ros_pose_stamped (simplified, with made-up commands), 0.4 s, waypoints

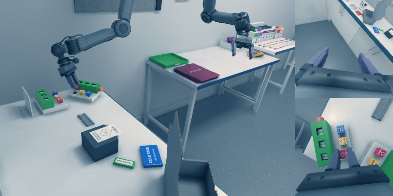R 233 -588 1011, 19 34 -92, 88 -47 0, 25. L 347 367 1219, 73 -28 -63, -28 -95 10, 94. Base. Camera 1454 -532 1613, -83 26 -49, 25 96 8
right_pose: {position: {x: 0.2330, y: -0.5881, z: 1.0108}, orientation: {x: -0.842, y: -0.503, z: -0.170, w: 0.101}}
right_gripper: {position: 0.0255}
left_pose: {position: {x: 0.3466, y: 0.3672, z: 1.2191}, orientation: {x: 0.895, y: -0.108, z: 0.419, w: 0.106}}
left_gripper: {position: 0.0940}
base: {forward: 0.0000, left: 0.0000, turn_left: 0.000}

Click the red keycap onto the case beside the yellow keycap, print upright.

right_pose: {position: {x: 0.2330, y: -0.5881, z: 1.0008}, orientation: {x: -0.841, y: -0.504, z: -0.169, w: 0.100}}
right_gripper: {position: 0.0005}
left_pose: {position: {x: 0.3466, y: 0.3672, z: 1.2195}, orientation: {x: 0.895, y: -0.108, z: 0.419, w: 0.106}}
